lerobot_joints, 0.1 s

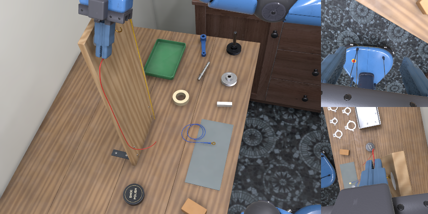R joints 20 84 33 30 -107 -75, 767 -350 1385, 28 40 -87, 90 -42 9, 3. L joints -28 21 87 1 -106 -157, 508 -13 981, 2 -3 -100, -9 -100 2, 94. Torso joints 804. Base. Camera 642 166 1905, 4 -56 -83, -99 11 -11
{"right_j1.pos": 19.8, "right_j2.pos": 84.3, "right_j3.pos": 32.9, "right_j4.pos": 29.7, "right_j5.pos": -106.7, "right_j6.pos": -75.0, "right_grip.pos": 3, "left_j1.pos": -27.8, "left_j2.pos": 21.0, "left_j3.pos": 87.0, "left_j4.pos": 0.8, "left_j5.pos": -106.1, "left_j6.pos": -157.0, "left_grip.pos": 100, "t1.pos": 803.5, "forward.pos": 0.0, "left.pos": 0.0, "turn_left.pos": 0.0}

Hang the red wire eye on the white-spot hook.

{"right_j1.pos": 19.8, "right_j2.pos": 84.4, "right_j3.pos": 32.3, "right_j4.pos": 29.6, "right_j5.pos": -106.3, "right_j6.pos": -75.1, "right_grip.pos": 0, "left_j1.pos": -27.8, "left_j2.pos": 21.0, "left_j3.pos": 86.9, "left_j4.pos": 0.8, "left_j5.pos": -106.1, "left_j6.pos": -157.1, "left_grip.pos": 100, "t1.pos": 803.5, "forward.pos": -0.1, "left.pos": -0.1, "turn_left.pos": 0.0}
